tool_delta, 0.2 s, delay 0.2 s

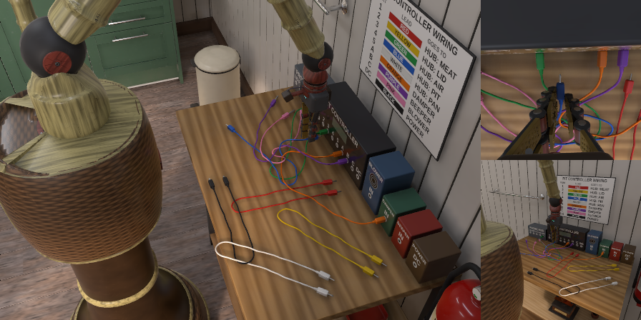R 184 1011 1105, 0 100 0, 30 0 -95, 12. Base. Camera 1088, -2 71 70, 100 3 0

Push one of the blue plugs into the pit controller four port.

R525501518499501501488 B500500500
